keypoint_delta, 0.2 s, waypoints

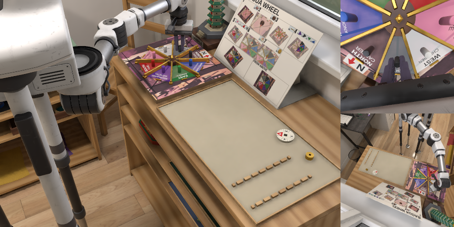R 3 892 1476, 0 100 0, -99 0 16, 13. Base. Camera 939, -3 65 76, 100 4 0

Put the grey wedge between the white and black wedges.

R500501500514499498487500502 B500500500
